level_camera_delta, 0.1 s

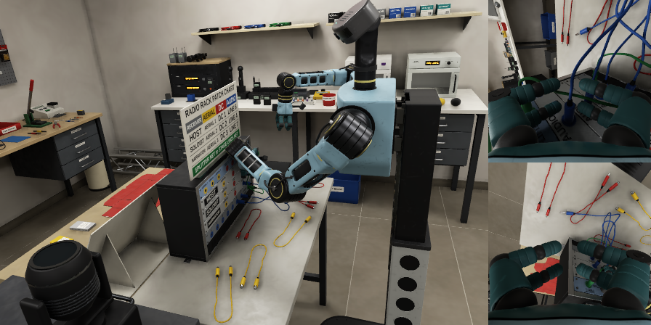R 130 505 1543, -10 99 -1, 6 0 -100, 18, tips 19 -17 109, 19 17 109, -19 17 109, -19 -17 109. L -15 609 1425, 23 64 73, -19 77 -61, 22, tips 19 19 109, 19 -19 109, -19 -19 109, -19 19 109. Base. Camera 1607, -3 38 92, 100 8 0

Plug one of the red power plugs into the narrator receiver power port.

R500500500500500500499t500500500i500500500m500500500r500500500 L503490485495500502499t500500500i500500500m500500500r500500500 B500500500
